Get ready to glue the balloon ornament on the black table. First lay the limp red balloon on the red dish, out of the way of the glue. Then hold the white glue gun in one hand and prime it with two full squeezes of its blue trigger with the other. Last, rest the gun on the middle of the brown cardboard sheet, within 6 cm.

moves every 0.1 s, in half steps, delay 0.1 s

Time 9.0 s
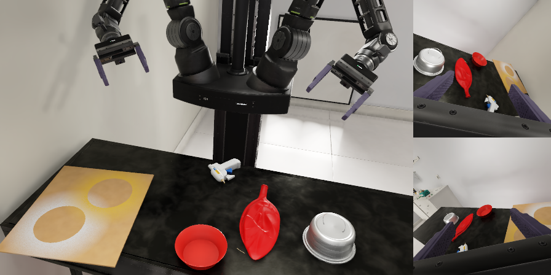C532 R444591476541532414409521465110e457512580 L583599454431543441427459555110e600511546

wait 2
R501504493502500499500
R504510482505500497500
R507518471509500495500
R510524460511502494500
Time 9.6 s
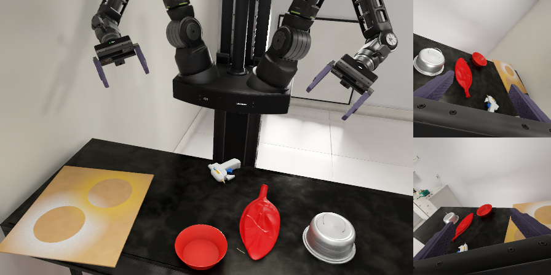C532 R445593473541533415409524465110e454512578 L583599454431543441427459555110e600511546

R514532451515504494500
R523538442518504492500 L501498502
R533546432521504493500
R543552424524504494500e476512436
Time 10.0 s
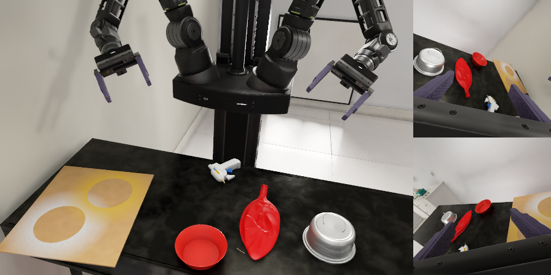C532 R449601461542541419410533470110e448514568 L583599454431543441427459555110e600511546

R557556421527506494500e487514423
R571562417527506499500e498514414
R582566421529508502500e512516409
R595568425528510505500e528516405
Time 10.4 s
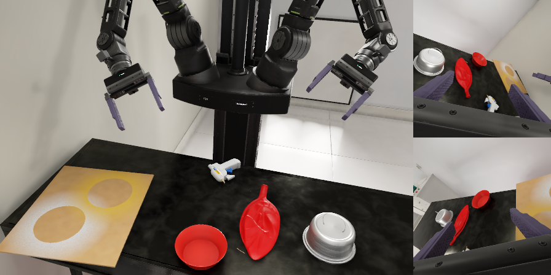C532 R463614443541556428411541481110e447518549 L583599454432543441427459555110e600511546

R608568431527512508500e545516404
R615568443525512512500e565518407
R621564454520512516500e581520414
R623560466517514518500e594520426
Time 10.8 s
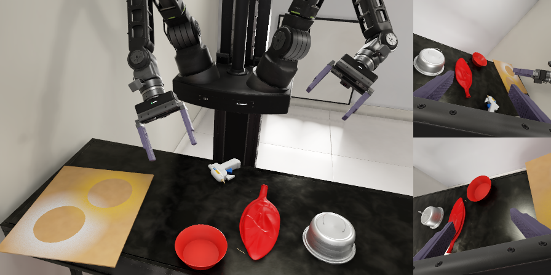C532 R487630428532572438407537496110e460522528 L583599453432543441427459555110e600511546

R623554478512516521500e608522438
R618548490508516523500e614524453
R611540498502514524500e617526468
R603536509498512522500e616526482
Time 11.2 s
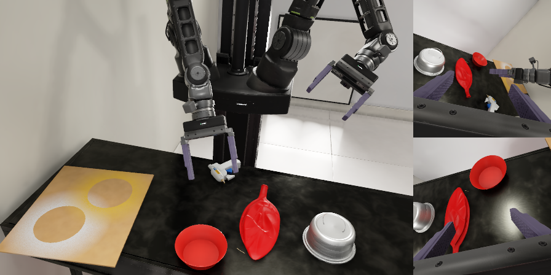C532 R514642424513581442403522509110e484528517 L583599453432543441427459555110e600511547

R593528515495512521500e612528496
R581522519493512520500
R570516523489510517500
R558512523487508514500e582524516
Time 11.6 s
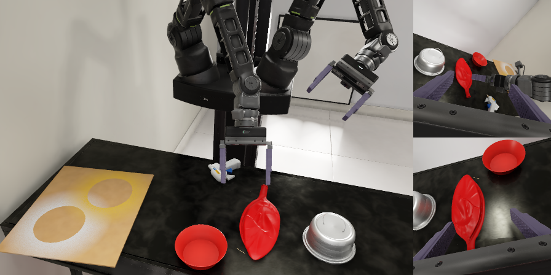C532 R534649427495579439402507517110e506534517 L584599453431543441427459555110e600511547

R547510520490506510500e569522517
R536506519491504509500
R524502514494502506500
R514502508496502502500
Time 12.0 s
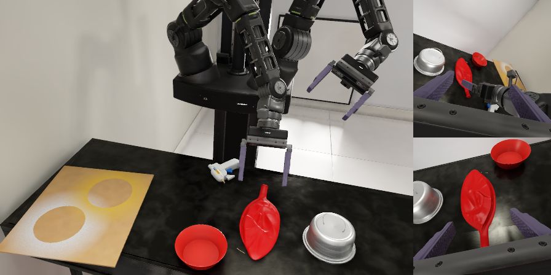C532 R543651431486573433402501521110e518538520 L583599453431543441427459555110e600511546

R505500504498500501500
hold
hold
hold
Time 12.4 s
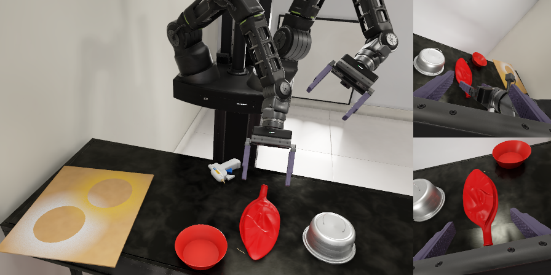C532 R545651432486573433402500521110e519538521 L583599453431543441427459555110e600511546

hold
hold
R497496504
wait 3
R498510492500502500500
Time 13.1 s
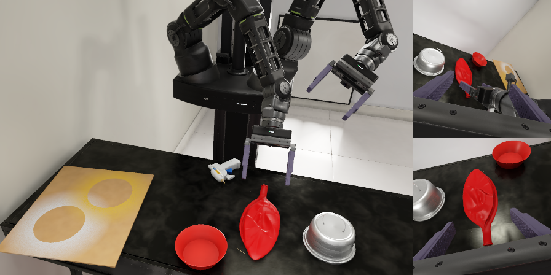C532 R544651432486573433402500521110e518538521 L583599453431543441427459555110e600511546

R495520482
R491534471500502500500
R490540465
R491540471
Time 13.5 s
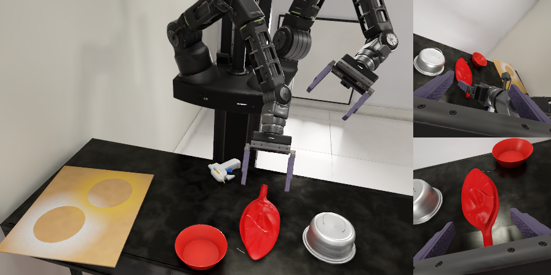C532 R543657427484573433403500523110e520545516 L583599453431543441427459555110e600511546

R493532479
R495522487
R498514492
R497508495
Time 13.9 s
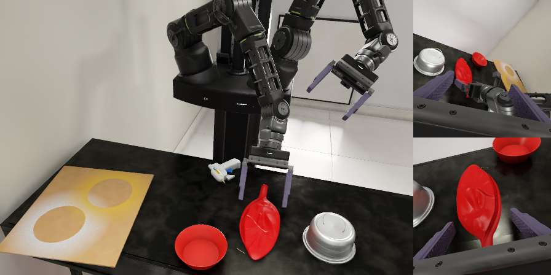C532 R542664422484573433403500522110e520550513 L583599453431543441427459555110e600511546

hold
R497500499
hold
R498500501500502500460
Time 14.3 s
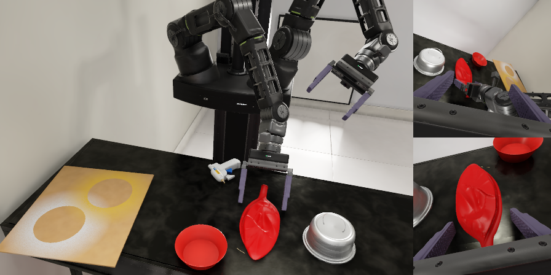C532 R542665421485573433402500522110e520551512 L583599453431543441427459555110e600511546

R498500501500502500460
R500500500500500500460
hold
R498500501498500501460
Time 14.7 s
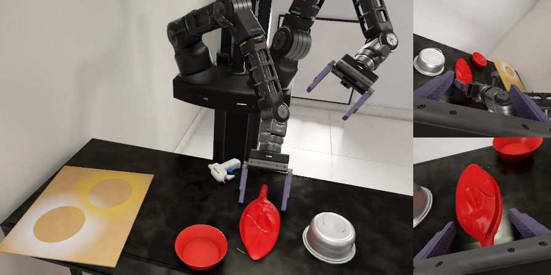C532 R542665421484573433403500523098e520551512 L583599453431543441427459555110e600511546

R496500502498500501464
R495500503500500500500
hold
hold
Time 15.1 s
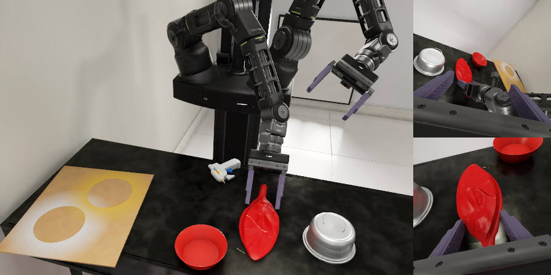C532 R542665421484572433403500523069e521551512 L583599453431543441427459555110e600511546

hold
hold
hold
R500500504500500500490
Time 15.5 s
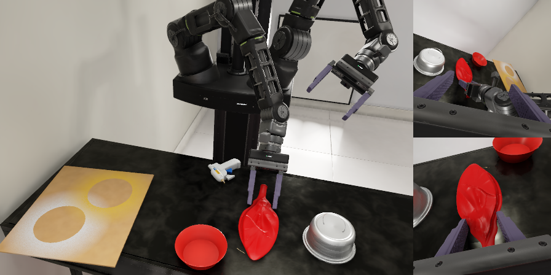C532 R542665421484572433403500523058e521551512 L583599453431543441427459555110e600511546

R502500512500500500490
R503502519500500500490
R505502525500500500490e513494516
R506502527502500499490e513492516
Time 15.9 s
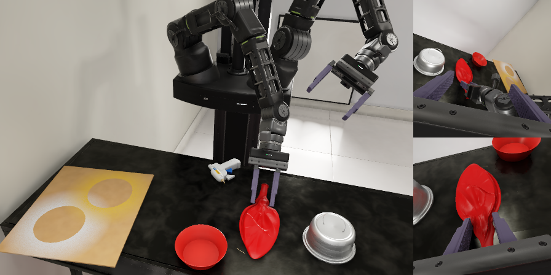C532 R543665424484572432403500523041e522550515 L583599453431543441427459555110e600511546

R505502525502500499490e508494510
R502502517500500500490
R500502509500500500490
R498500505502500499490
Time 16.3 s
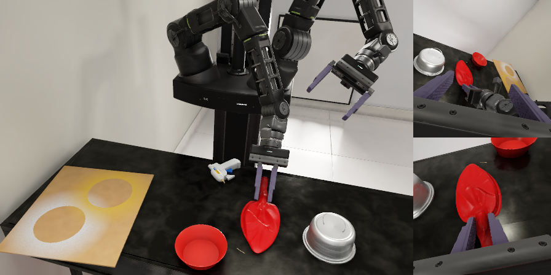C532 R543665427484572432403500523025e524549516 L583599453431543441427459555110e600511547

R500500504502500499490
R499500503500500500491
R499500503500500500491
R501502502500500500494
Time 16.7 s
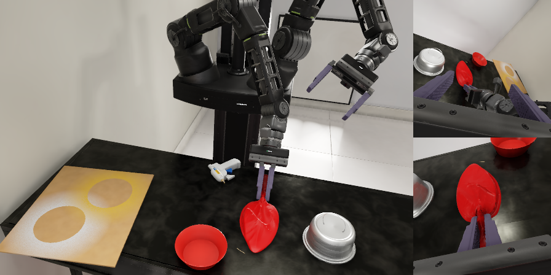C532 R543665428484572433403500523010e524549516 L583599453431543441427459555110e600511547

R500502500500500500495
hold
R498498501
R498488501
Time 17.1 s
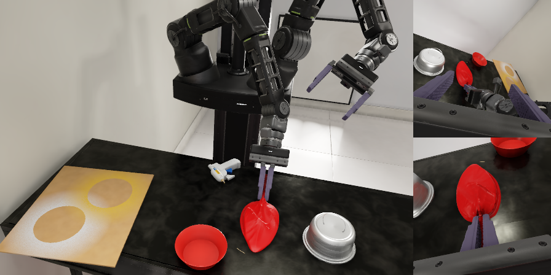C532 R544664428484572433403500523007e524549516 L583599453431543441427459555110e600511547

R498470501
R497444499
R495426498
R484418493
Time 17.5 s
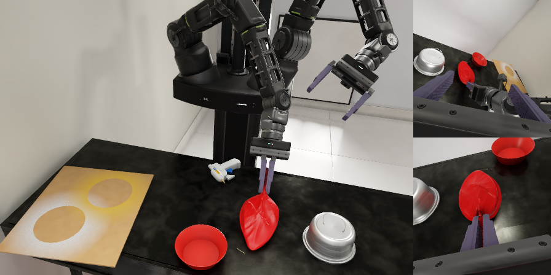C532 R543654427484572433403500523007e519542518 L583599453431543441427459555110e600511547

R482420487
R483440489
R487462493
R494480497
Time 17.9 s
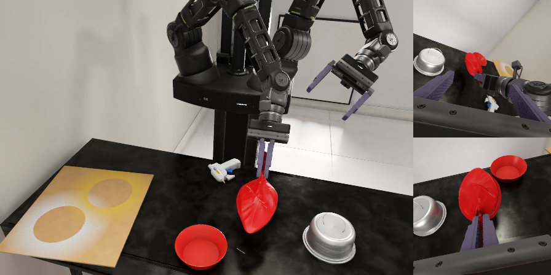C532 R540641425484572433403500523007e511534520 L583599453431543441427459555110e600511546

hold
hold
hold
hold
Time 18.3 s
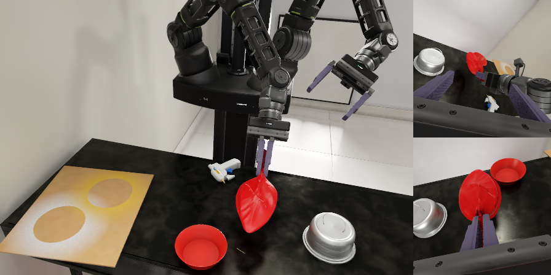C532 R540640424484572433403500523007e511534520 L583599453431543441427459555110e600511546

hold
R486498492500498500500
R471498480500496500500
R448498460498492501500
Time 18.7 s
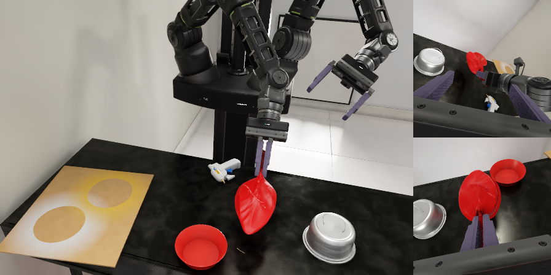C532 R537640422485573433402500522007e509534519 L583599453431543441427459555110e600511547

R431496445497490499500e471500484
R421496439497488499500
R418496438496488500500
R417498436497488499500
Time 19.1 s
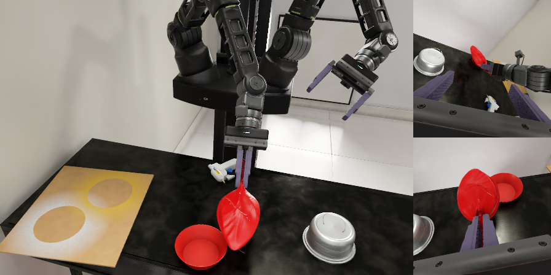C532 R520640409491571430401500513007e501535514 L583599453431543441427459555110e600511546

R419498435497488499500
R422502438496488500500
R429514446496488500500
R453538464
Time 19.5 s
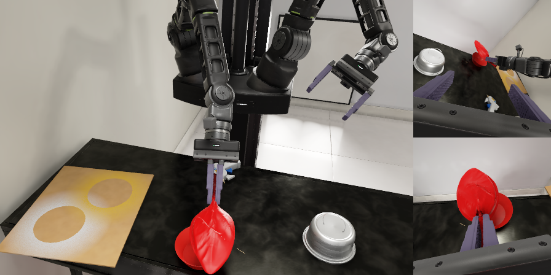C532 R503642395497570428400500504007e492540507 L583599453431543441427459555110e600511546

R478558485
R494550494
R499532498499498498540
R501516502500498500540
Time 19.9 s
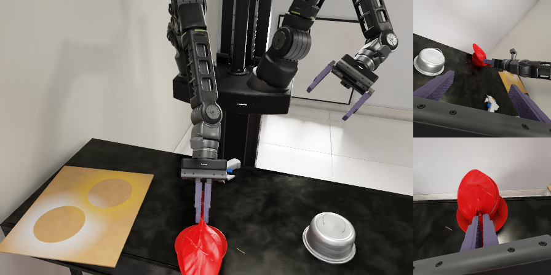C532 R500653392498570428400500503007e487548502 L583599453431543441427459555110e600511546

R499504503498500501540
R501498502499500498540
R498498501499500498540
R498498501500500500540
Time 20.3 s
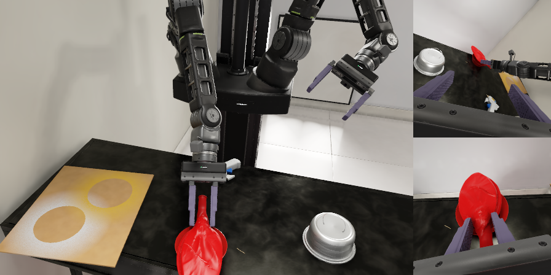C532 R500653392498569428400500503049e486548501 L583599453431543441427459555110e600511546

R499498503500500500540
R501498502500500500540
R499498503500500500540
R499498503500500500534
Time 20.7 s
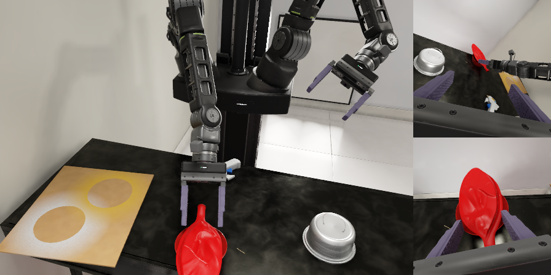C532 R500653392498570428400500503086e486548501 L583599453431543441427459555110e600511546

hold
hold
hold
hold
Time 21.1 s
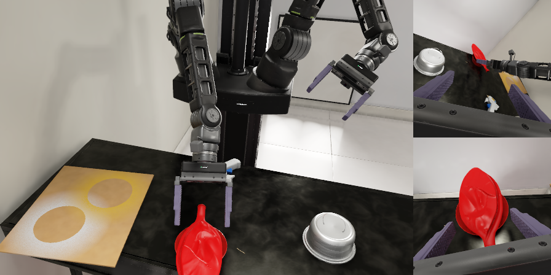C532 R500653392498570428400500503110e486548501 L583599453431543441427459555110e600511546

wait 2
R500484512
R500470521
R500452534
R503444546500504500495e508444539
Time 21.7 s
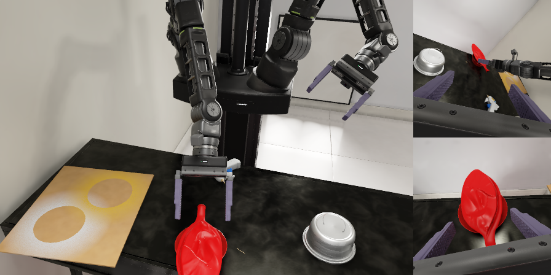C532 R501647396498570428400500503110e485542505 L583599453431543441427459555110e600511546

R511452562502512499500e524444544
R522472577504520498488e533452543
R530492588504528500500
R536508594506532499485
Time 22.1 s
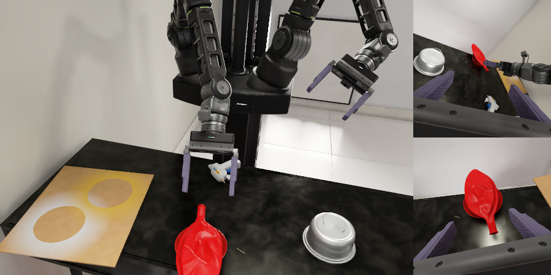C532 R506640412489571430401501517098e491531514 L583599453431543441427459555110e600511546

R538514598506534499500
R538514598506536499493
R540514597506536499500
R540514597506536499493
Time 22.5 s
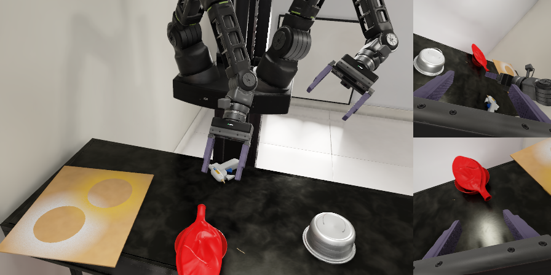C532 R515643432474574438409502541084e500529519 L583599453431543441427459555110e600511546

R541514599505536497500
R541514599505534497493
R541514599506534499500
R541514599508536498494
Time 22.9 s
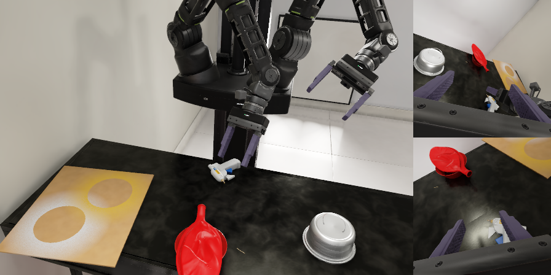C532 R524646454461576449422502563070e508530523 L583599453431543441427459555110e600511546

R540514597508536498500
R538512589505532497497e540514515
R529510569504524498500
R519506547504516500500
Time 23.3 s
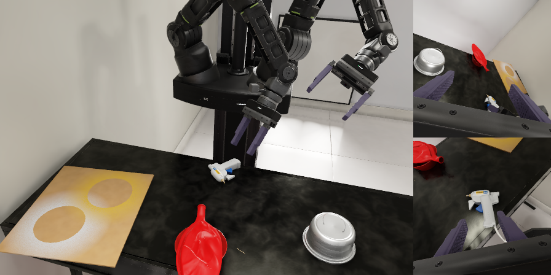C532 R532649472452579462439501579061e516532526 L583599454431543441427459555110e600511547

R506504524503510501500
hold
hold
hold
R493512495500500500497
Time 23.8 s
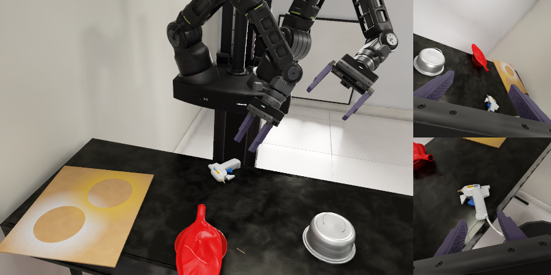C532 R533650475450579465442500582061e517533526 L583599453431543441427459555110e600511547

R486530487500500500491
R479546482
R472554479
R476546481
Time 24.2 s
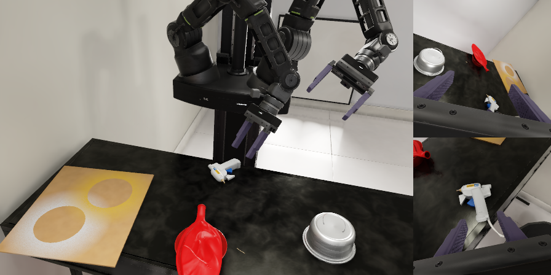C532 R530657471450579465442499582055e519538521 L583599453431543441427459555110e600511547

R482534487
R487520493499498498500
R494508497
R497502499
